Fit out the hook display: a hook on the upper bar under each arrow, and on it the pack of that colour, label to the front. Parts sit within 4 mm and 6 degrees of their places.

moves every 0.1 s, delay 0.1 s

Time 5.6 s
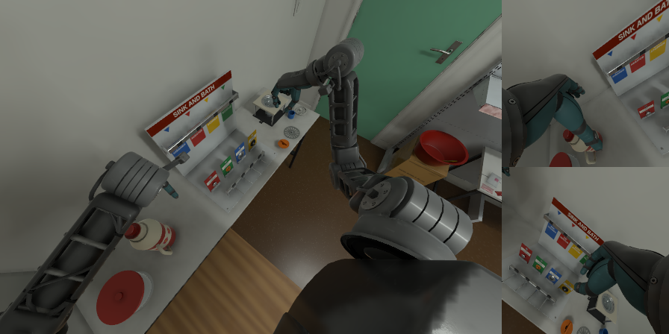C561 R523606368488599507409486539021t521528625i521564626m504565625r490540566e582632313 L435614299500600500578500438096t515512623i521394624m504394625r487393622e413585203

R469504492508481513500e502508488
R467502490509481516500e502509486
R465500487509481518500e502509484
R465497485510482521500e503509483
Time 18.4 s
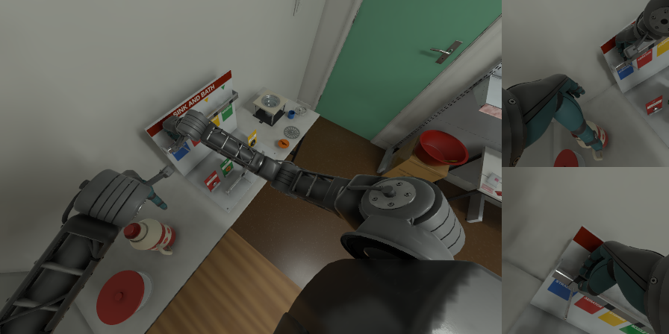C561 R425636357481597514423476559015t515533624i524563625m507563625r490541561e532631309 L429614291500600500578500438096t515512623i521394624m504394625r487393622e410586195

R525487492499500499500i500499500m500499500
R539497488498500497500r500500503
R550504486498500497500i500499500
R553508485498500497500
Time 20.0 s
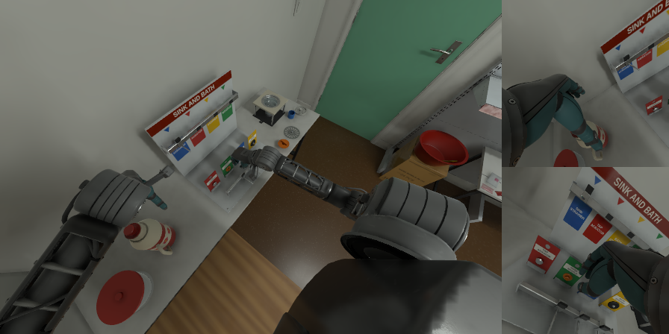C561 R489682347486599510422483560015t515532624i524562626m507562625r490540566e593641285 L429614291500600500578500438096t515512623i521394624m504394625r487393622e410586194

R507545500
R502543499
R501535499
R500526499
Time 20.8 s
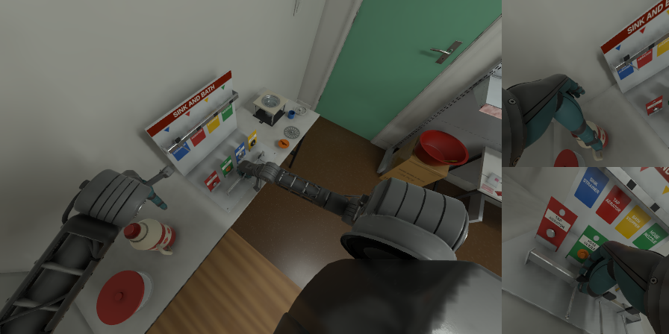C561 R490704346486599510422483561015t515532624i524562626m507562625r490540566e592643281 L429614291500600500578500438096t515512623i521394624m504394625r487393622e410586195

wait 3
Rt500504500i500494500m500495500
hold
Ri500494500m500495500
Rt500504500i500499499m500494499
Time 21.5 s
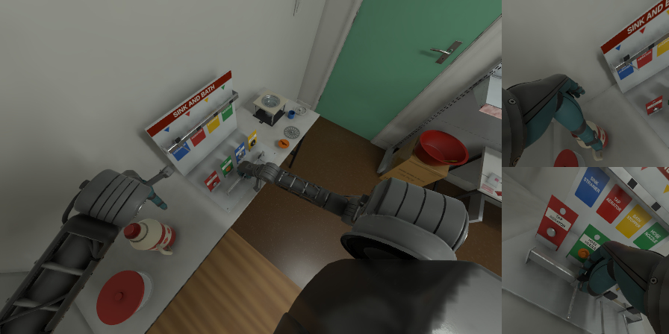C561 R490704347486599510422483561007t515536624i524558626m507558626r490540566e591643281 L429614291500600500578500438096t515512623i521394624m504394625r487393622e410586194

Rm500500499
Rt500504500
Rt500504500
R501499500t500504500
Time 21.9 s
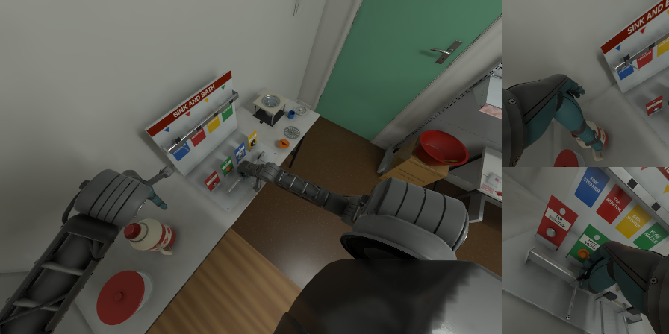C561 R492703346486599510422483561004t515539624i524558625m507559625r490540566e593642281 L430613290500600500578500438096t515512623i521394624m504394625r487393622e411586194

R500495500t500501500i499499500
R500489500t501506498i499496499m499496499r500500499
R500480500t501511496i498493498m499493498r500500497
R499472501t501513494i499493497m499493497
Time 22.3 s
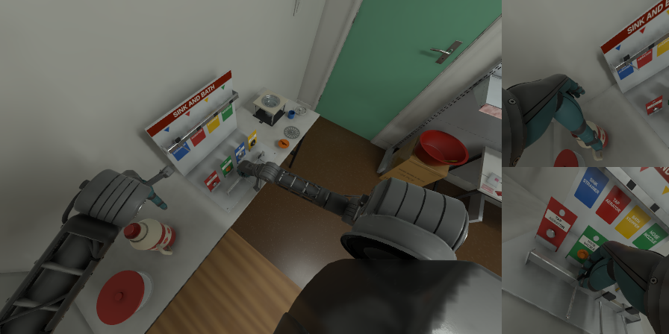C561 R490701346486599510422483561003t515540624i524558625m506558625r490540565e593642282 L429614291500600500578500438096t515512623i521394624m504394625r487393622e410586195

R496466502t501514495i499492498m500493497r500500497
R493462504r500500497
R488455507
R484449510r500500497
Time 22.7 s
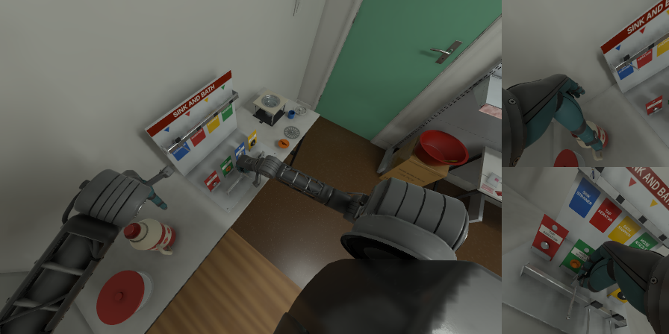C561 R488684348486599510422483561001t515540624i524556626m507557625r490540561e592641285 L429614291500600500578500438096t515512623i521394624m504394625r487393622e410586195

R479446513
R476447514r500501497
R474448515
R474450516
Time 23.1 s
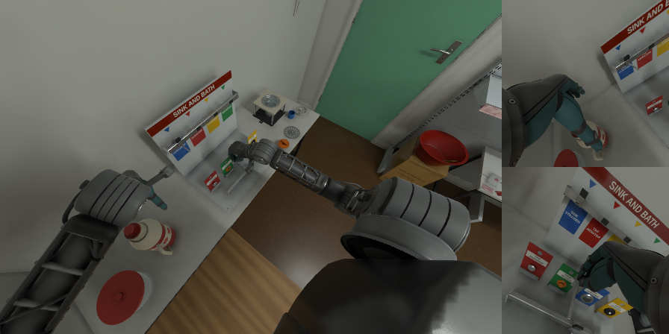C561 R478662354486599510422483560001t515540624i524556626m507557625r490541558e583641297 L429614291500600500578500438096t515512623i521394624m504394625r487393622e410586195

R473450517r500501498
R472451517
R469456519
R466462522
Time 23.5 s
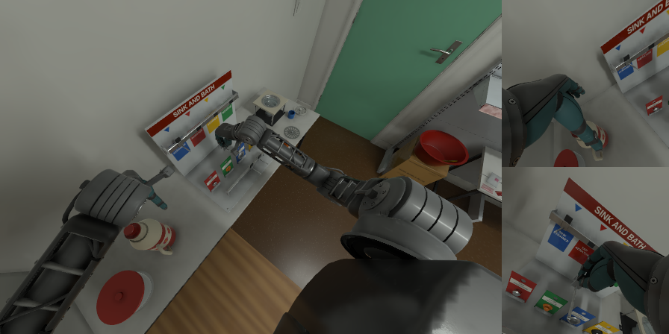C561 R468645360487599510422483560001t515540624i524556626m507557625r490542556e567637309 L429614291500600500578500438096t515512623i521394624m504394625r487393622e410586195

R462471525
R460480528
R459490529
R460496529
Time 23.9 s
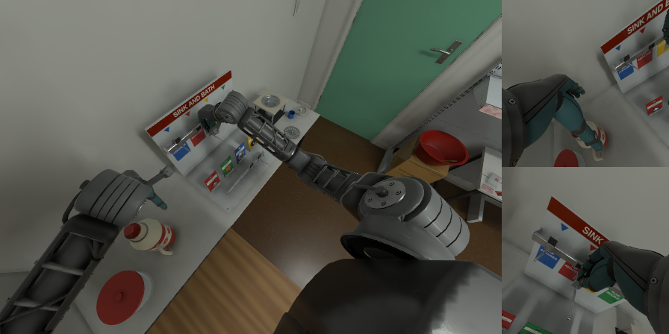C561 R450634372487599510422484560001t515541624i524556626m507557625r490542556e549630318 L429614291500600500578500438096t515512623i521394624m504394625r487393622e410586195

R468500523
R478501516
R489502508
hold
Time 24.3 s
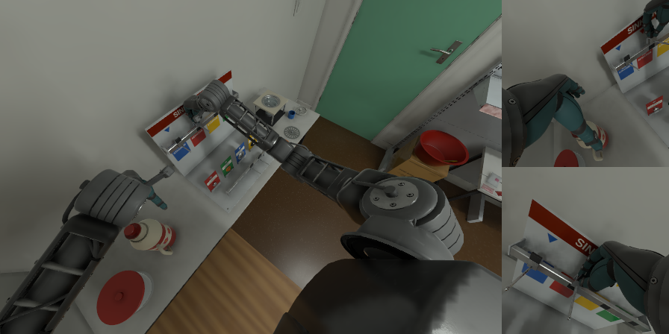C561 R442633379487599510422484560001t515541624i524556626m507557625r490542556e540624320 L430613290500600500578500438096t515512623i521394624m504394625r487393622e411586194

hold
hold
hold
hold
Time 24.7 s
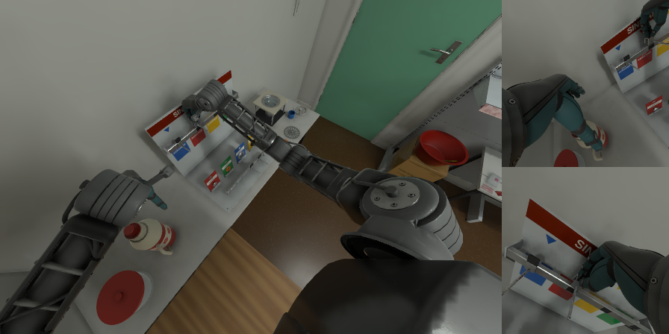C561 R440634379487599510422483560001t515541624i524556626m507557625r490542556e539625321 L429614291500600500578500438096t515512623i521394624m504394625r487393622e410586195

R501502500
R502505500
R502506500
R502506499
R501506499
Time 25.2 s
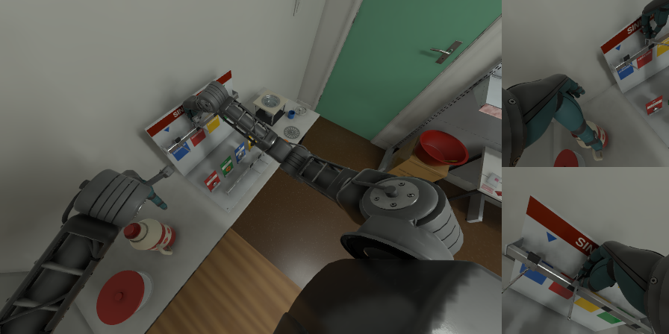C561 R441636379487599510422483560001t515541624i524556626m507557625r490542556e540625320 L429614291500600500578500438096t515512623i521394624m504394625r487393622e410586194

R501506500
R500506500
R500506500
R500507500
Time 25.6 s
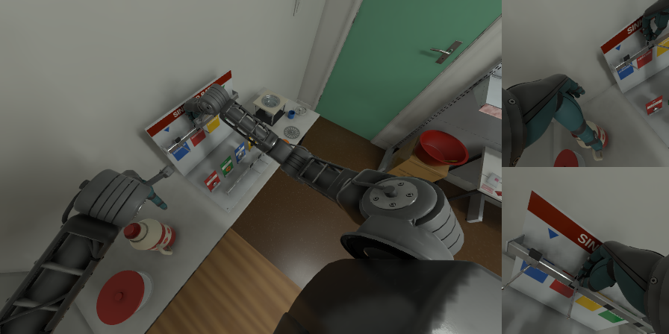C561 R441638379487599510422483560001t515541624i524557626m507557625r490542556e541626319 L429614291500600500578500438096t515512623i521394624m504394625r487393622e410586195

R500507500
R500507500
R500507499
R501507499
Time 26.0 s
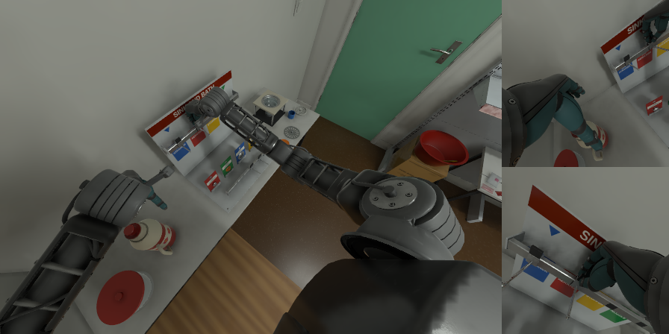C561 R441640379486599510422483560001t515541624i524557626m507557625r490542556e541627319 L429614291500600500578500438096t515512623i521394624m504394625r487393622e410586194

R501506499
hold
hold
hold
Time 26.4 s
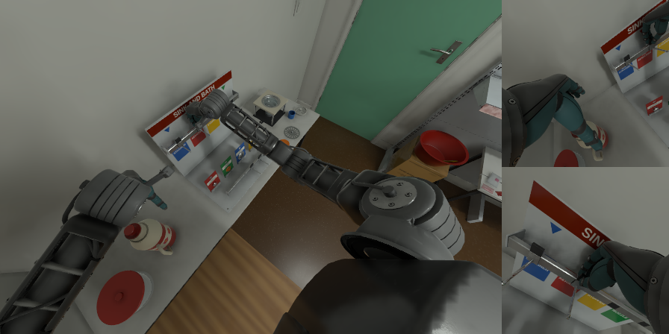C561 R442641379486599510422483560001t515541624i524557626m507558625r490542556e543627318 L430613290500600500578500438096t515512623i521394624m504394625r487393622e411586194

R502501499501500502500t501508497i499495498m499496499r500501500
R502500499503500504500t500501500i500499500m500499500r500501500
R503500499503500504500t500498500i500502500m500502500r500499500
R502499499503500503500t500496500i500503500m500503499r500499500
R502492499t500491500i500505499m500505499r500499502
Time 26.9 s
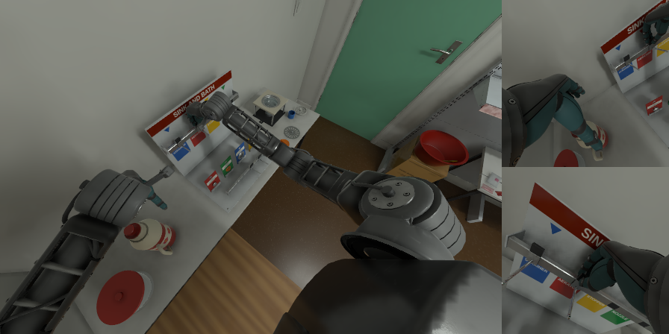C561 R441642379482597514423477560005t515540624i525560626m507560626r490542556e544629317 L429614291500600500578500438096t515512623i521394624m504394625r487393622e410586194

R502484499i499504499m500505499r500499505
R504478499m500504500r500499505
R509479496i499499500m500499500r500499506
R523487491499500499500i500498500r500499505
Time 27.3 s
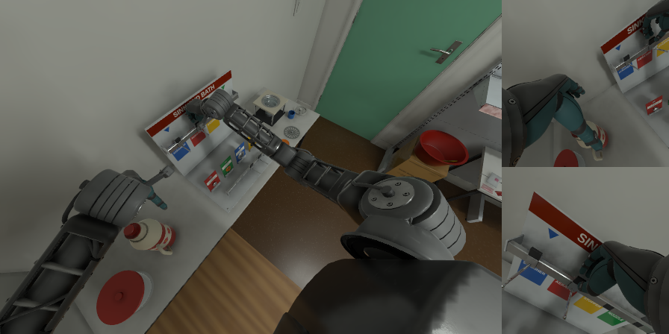C561 R443635379481597515423476559018t515532624i524564625m507565625r490541561e545628319 L429614291500600500578500438096t515512623i521394624m504394625r487393622e410586194

R536497485498500498500m500497500r500500504
R546504482497500497500
R550508480497500497500r500500501
R551515482498500497500r500500501
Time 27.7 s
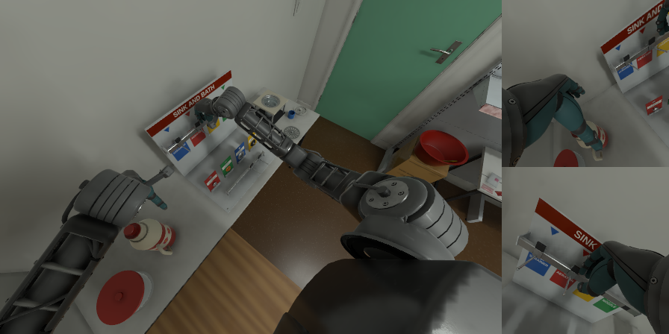C561 R460634372484598512423480560015t515532624i524562625m507562625r490540565e560632316 L429614291500600500578500438096t515512623i521394624m504394625r487393622e410586194

R548524484498500498500
R543534488
R538541492499500499500
R535546494
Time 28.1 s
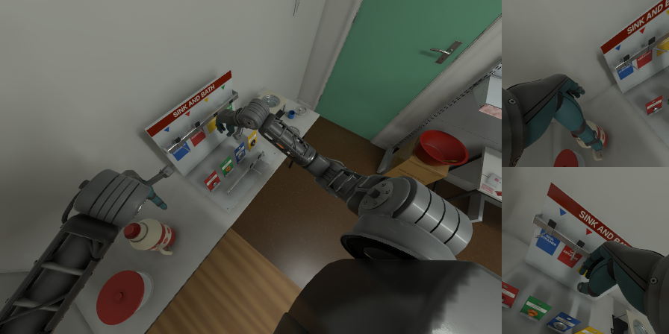C561 R477645366486598510422482561015t515532624i524562625m507562625r490540566e579637307 L429614291500600500578500438096t515512623i521394624m504394625r487393622e410586194

R533547495
R533548494
R532547494
R530547495
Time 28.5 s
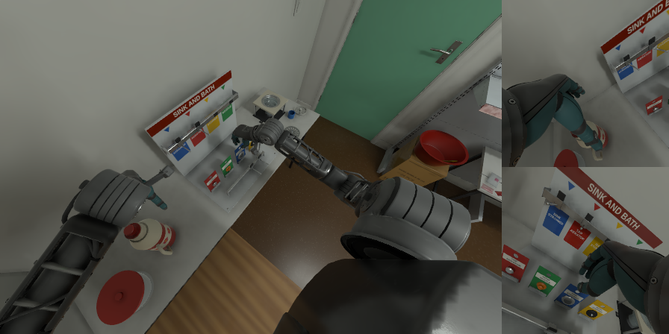C561 R492666364486599510422483561015t515532624i524562625m507562625r490540566e592638296 L429614291500600500578500438096t515512623i521394624m504394625r487393622e410586194

R526546497
R519546497
R513546498
R506545498e496506489
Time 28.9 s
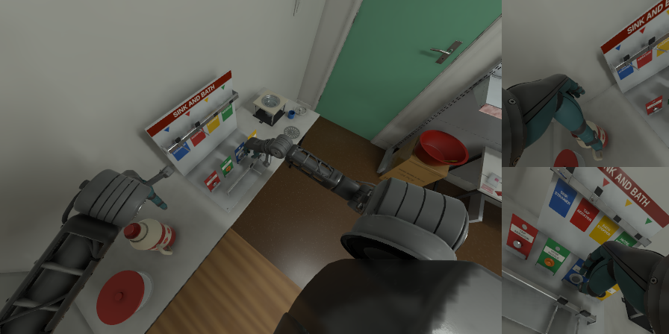C561 R501685362486599510422483561015t515532624i524562625m507562625r490540566e598638289 L429614291500600500578500438096t515512623i521394624m504394625r487393622e410586195

R503541499
R500533499
R500525500
R500519501
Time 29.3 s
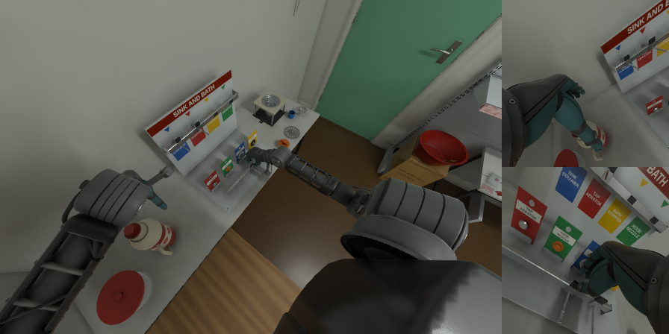C561 R502699362486599510422483561015t515532624i524562625m507562625r490540566e596640286 L429614291500600500578500438096t515512623i521394624m504394625r487393622e410586195

R500516500
R500510500
hold
hold
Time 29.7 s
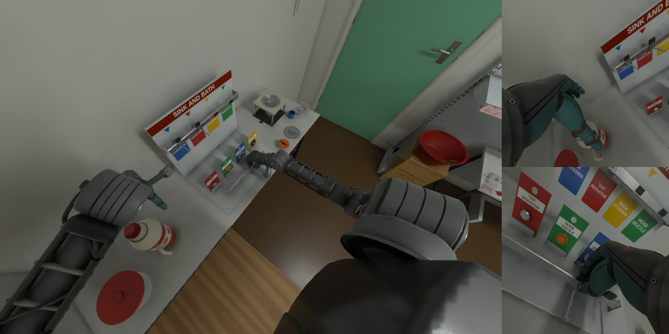C561 R502704362486599510422483561015t515532624i524562625m507562625r490540566e594640287 L429614291500600500578500438096t515512623i521394624m504394625r487393622e410586195

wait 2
Rt500505500i500495500m500495500
hold
Rt500505500i500495500m500495500
Rt500505500i500495500m500495500
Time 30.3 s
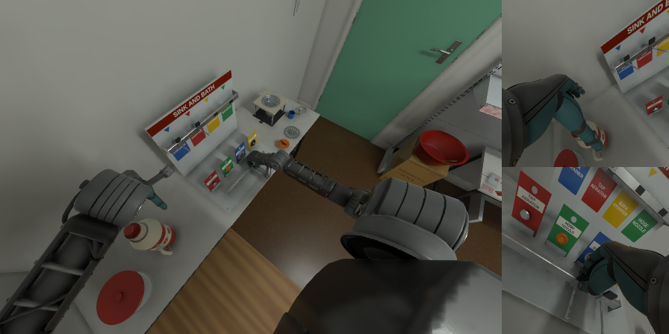C561 R502704362486599510423483561007t515536624i524558625m507558625r490540566e594640286 L429614291500600500578500438096t515512623i521394624m504394625r487393622e410586194

Rt500504500i500495500m500495500
Rt500505500i500499500m499500500
Rt500505498i499497498m499498498
R501500499t501510496i498495497m499495497r500500497
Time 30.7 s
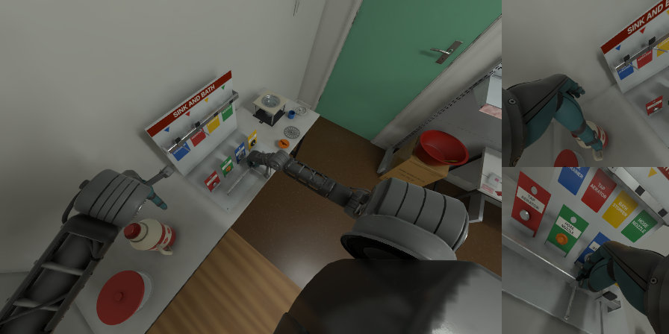C561 R503703361486599510423483561003t515539625i524556626m506557626r490540566e596640286 L430613290500600500578500438096t515512623i521394624m504394625r487393622e411586194

R500496500t501513494i498492497m500492496
R500489500r500500497
R500480501r500500497
R500472501
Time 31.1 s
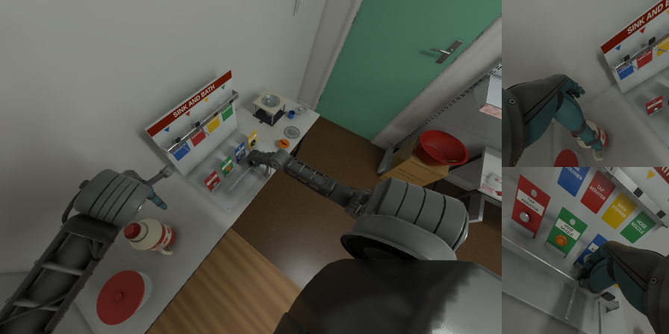C561 R502700362486599510423483561001t515539624i524555625m507555625r490541562e595640287 L429614291500600500578500438096t515512623i521394624m504394625r487393622e410586195

R497466503r500500497
R495463505r500501497
R490455510
R487449513r500501497
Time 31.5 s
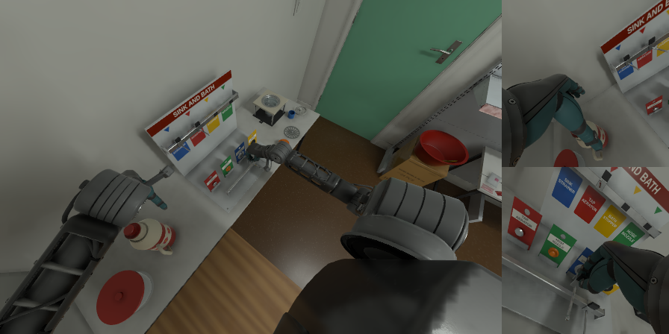C561 R500685364486599510423483561001t515539624i524555625m507555625r490541559e596638290 L429614291500600500578500438096t515512623i521394624m504394625r487393622e410586195

R483445517
R481447519
R479448521r500501499
R478449521
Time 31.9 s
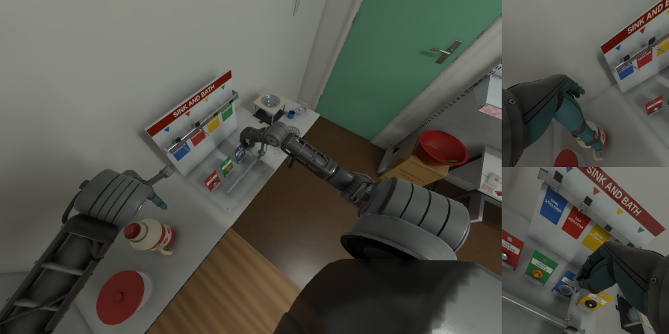C561 R492663372486599510422483561001t515539624i524555625m507555625r490542556e590635302 L429614291500600500578500438096t515512623i521394624m504394625r487393622e410586195

R477450522
R476451523
R473455525
R470461528e461486529
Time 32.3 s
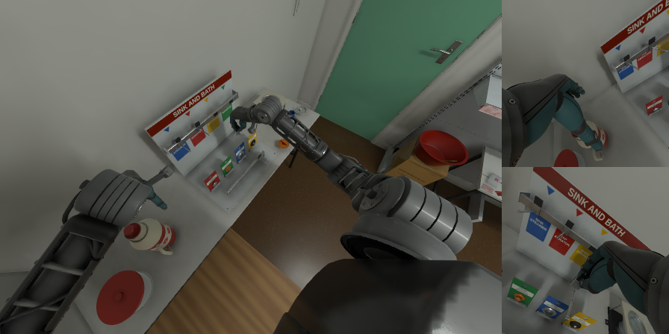C561 R482643381486599510422483561001t515539624i524555625m507555625r490543556e579630316 L429614291500600500578500438096t515512623i521394624m504394625r487393622e410586195

R466471530
R463480531
R462490532
R463496531
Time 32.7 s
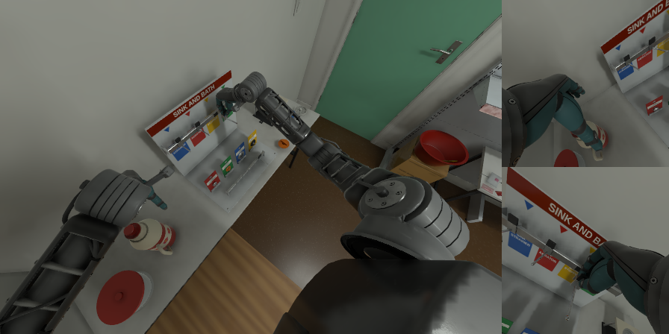C561 R466634396487599509422484561001t515539624i524555625m507555625r490543556e560623326 L429614291500600500578500438096t515512623i521394624m504394625r487393622e410586195

R469500525
R478501517
R489502508
R497501503
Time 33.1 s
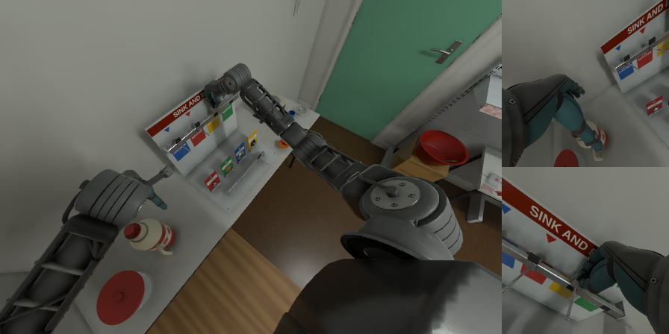C561 R459634401486599510422483561001t515539624i524555625m507555625r490543556e551618328 L430613290500600500578500438096t515512623i521394624m504394625r487393622e411586194

hold
hold
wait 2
R501503500
R501505500
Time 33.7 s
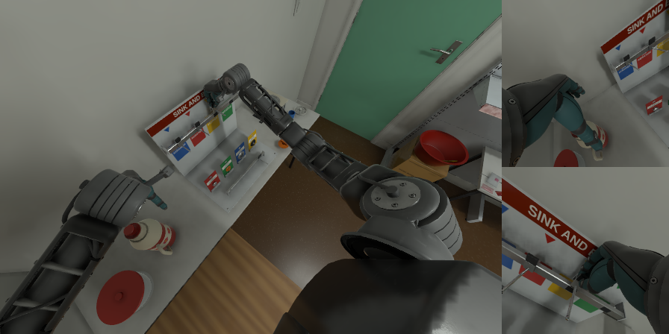C561 R458634402486599510422483561001t515539624i524555625m507555625r490543556e550619329 L429614291500600500578500438096t515512623i521394624m504394625r487393622e410586195

R501506500
R501505500
R501506500
R501506500
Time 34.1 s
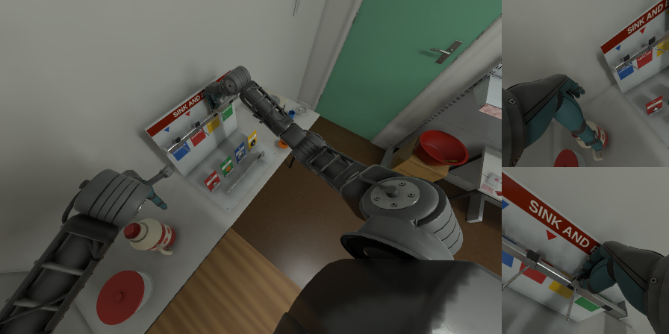C561 R459637402486599510422483561001t515539624i524555625m507555625r490543556e550620328 L429614291500600500578500438096t515512623i521394624m504394625r487393622e410586194

R500506500
R500506500
R500507499
R500507499
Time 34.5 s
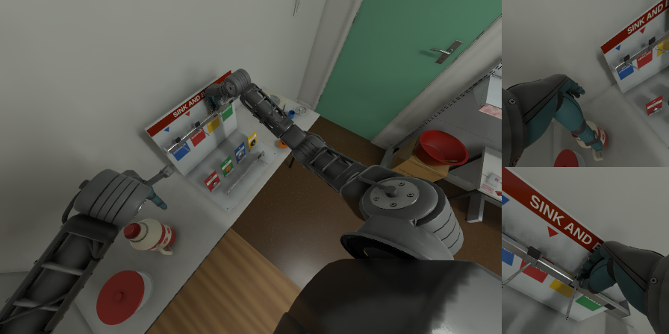C561 R458640402486598510422483561001t515539624i524555625m507555625r490543556e551620327 L429614291500600500578500438096t515512623i521394624m504394625r487393622e410586194

R500506500
R501507500
R501508499
hold
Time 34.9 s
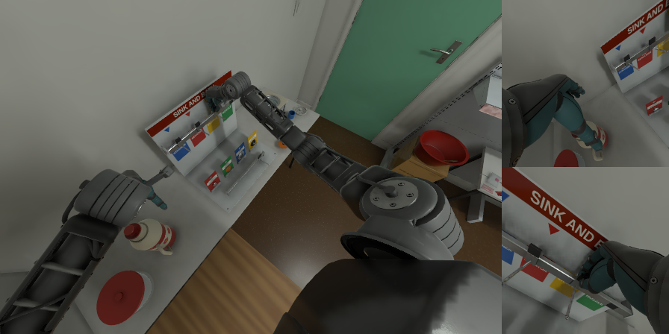C561 R460641402486598510422482561001t515539624i524555625m507556625r490543556e552620326 L430613290500600500578500438096t515512623i521394624m504394625r487393622e411586194

hold
hold
R501501499502500501500t501508497i499495498m499495498
R502500499503500503500t500502500i500499500m500499500
R503500499503500504500t500499500i500502500m500502500
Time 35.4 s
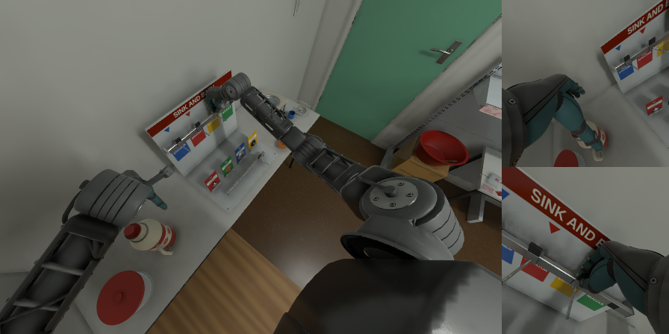C561 R460641402485598512423481560001t515539624i524556625m507556625r490543556e553621326 L430613290500600500578500438096t515512623i521394624m504394625r487393622e411586194

R503499499502500503500t500496500i500503500m500503500
R502492499t500495499i500504499m500504499
R501485499501500501500t500496500
R503478498
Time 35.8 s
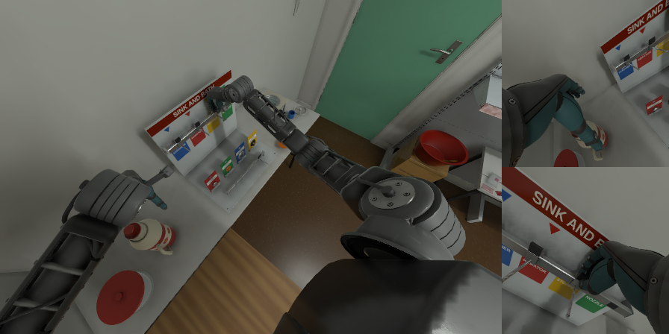C561 R459639402481597515423476560011t515535623i524561625m507561625r490543556e554622326 L429614291500600500578500438096t515512623i521394624m504394625r487393622e410586195

R509479495i500501500r500499502
R521487489499500499500t500498500r500499505
R533497483498500498500t500498501r500498506
R543504477497500497500m499501501r500498506
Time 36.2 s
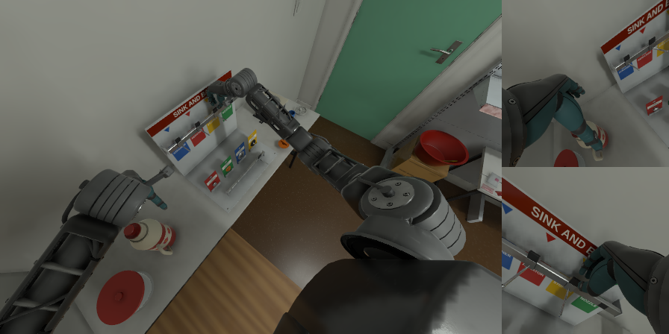C561 R467633398482597514423477560013t515533624i524562625m507562625r490541560e561623326 L429614291500600500578500438096t515512623i521394624m504394625r487393622e410586194

R547508475497500497500r500499505
R547515476498500497500
R544524478498500498500r500500502
R540535482e537513472
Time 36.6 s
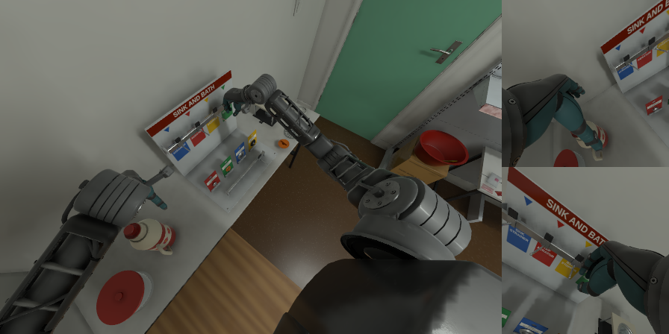C561 R486639388485598511423482561015t515532625i524562625m506563626r490540565e580627319 L429614291500600500578500438096t515512623i521394624m504394625r487393622e410586194

R535542485499500499500
R531546488
R529547489
R529548490
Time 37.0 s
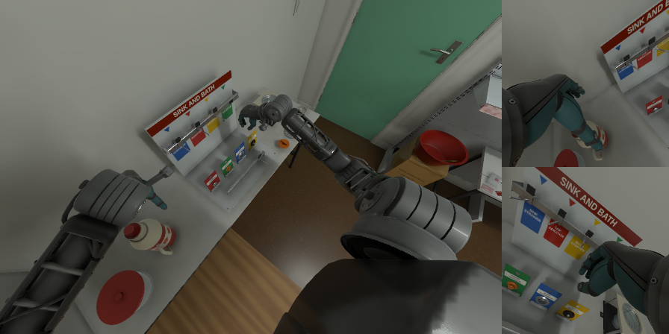C561 R499657382486598510423483561015t515532625i524562625m506563626r490540566e592632306 L429614291500600500578500438096t515512623i521394624m504394625r487393622e410586195

R529548489
R526547490
R523546492
R516546495
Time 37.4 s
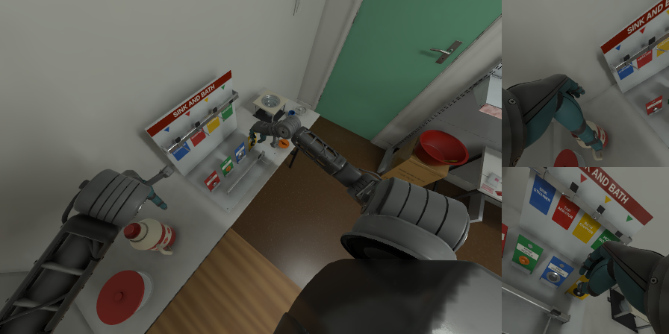C561 R509674378486598510423483561015t515532625i524562625m506563626r490540566e599634296 L429614291500600500578500438096t515512623i521394624m504394625r487393622e410586195

R510546496
R505544497
R503541499e491507495
R501533500
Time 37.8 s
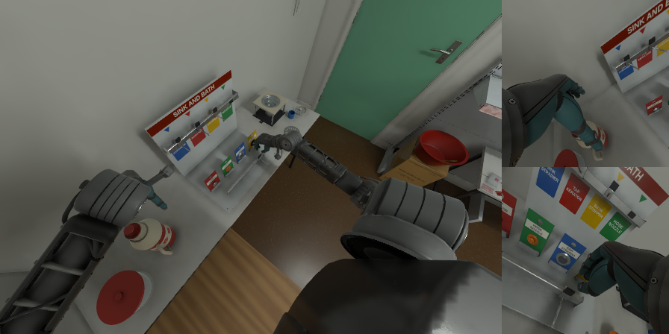C561 R514695377486599510423483561015t515532625i524562625m506563626r490540566e598636292 L429614291500600500578500438096t515512623i521394624m504394625r487393622e410586195

R499524500
R500519500
R500516500
hold
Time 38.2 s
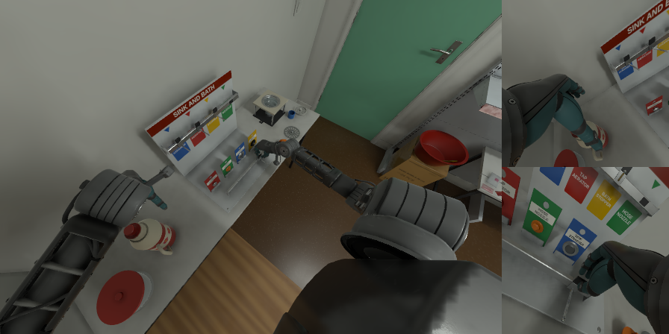C561 R514703377486598510423483561015t515532625i524562625m506563626r490540566e596638292 L429614291500600500578500438096t515512623i521394624m504394625r487393622e410586195

R500503500
hold
hold
hold
Rt500506500i500496501m500494500
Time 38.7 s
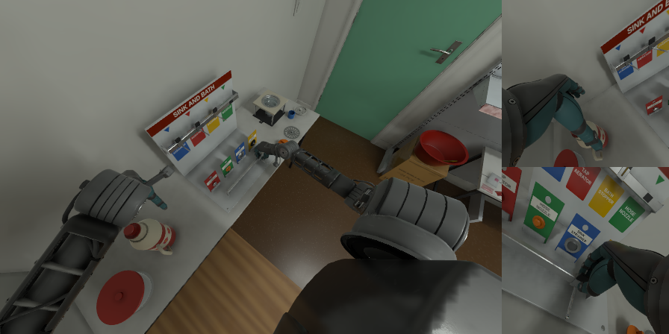C561 R514704377486598510423483561015t515532625i524562625m506563626r490540566e595638292 L429614291500600500578500438096t515512623i521394624m504394625r487393622e410586194

hold
Rt500506500i500494500m500494500
Rt500505499i500492499m500494499
Rt500505499i500493499m500499499
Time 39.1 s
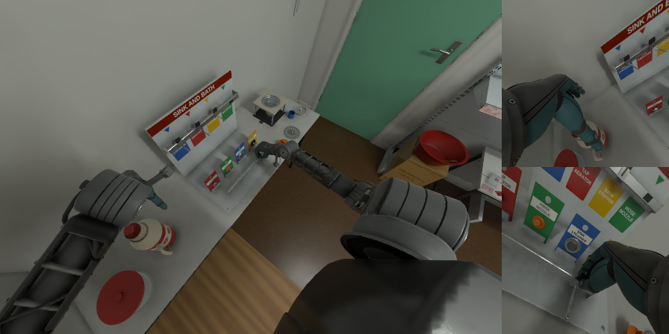C561 R513704377486598510423483561003t515538625i525556626m506557626r490540566e595638292 L429614291500600500578500438096t515512623i521394624m504394625r487393622e410586194

Rt500504499i499497499m500498499
Rt501509497i498496498m500496498r500500498
R500499499t502514495i497493497m500493497r500500497
R500495499t502515494m499492496
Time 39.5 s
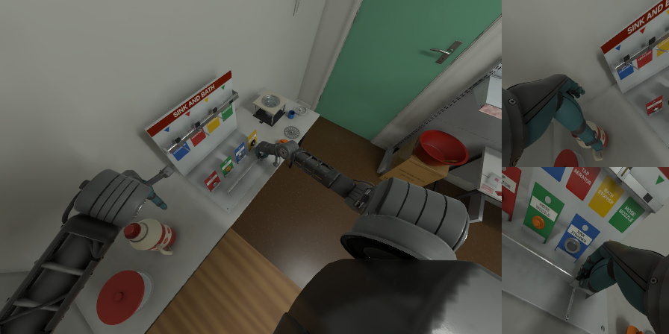C561 R513704377486598510423483561002t515539624i524556626m507556626r490540564e595638292 L429614291500600500578500438096t515512623i521394624m504394625r487393622e410586194

R501488500i498491497r500500497
R501479501r500500497
R500472502t502514495
R497467504m500493497r500501497
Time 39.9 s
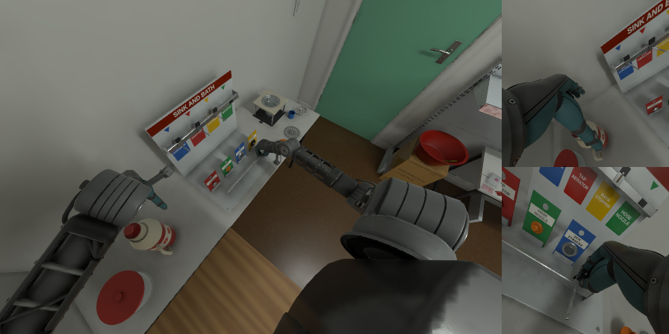C561 R514696377486598510423483561001t515539624i524555626m506556625r490540561e598637292 L429614291500600500578500438096t515512623i521394624m504394625r487393622e410586195

R495462507
R492454513
R490448517r500501498
R487447521
